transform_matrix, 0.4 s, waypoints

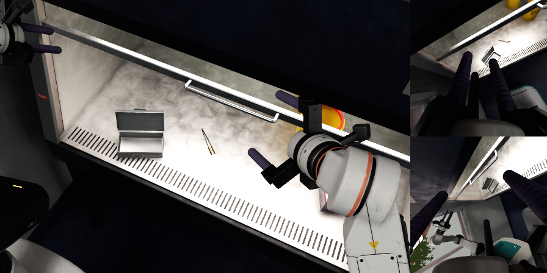R 477 -286 640, 62 53 -58, 33 -85 -42, 116. L 511 274 584, 76 -16 -64, -26 -96 -7, 39. Camera 2 -320 1219, 55 21 -81, 43 -90 6
right matrix: 0.712 0.325 0.622 0.477 -0.074 -0.847 0.527 -0.286 0.698 -0.421 -0.579 0.640; gripper: 0.116
left matrix: 0.601 -0.260 0.756 0.511 -0.217 -0.963 -0.159 0.274 0.769 -0.069 -0.635 0.584; gripper: 0.039

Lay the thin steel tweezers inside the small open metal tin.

right matrix: 0.711 0.326 0.623 0.476 -0.073 -0.847 0.527 -0.286 0.700 -0.420 -0.578 0.640
left matrix: 0.654 -0.223 0.723 0.561 -0.251 -0.965 -0.071 0.200 0.714 -0.135 -0.687 0.468
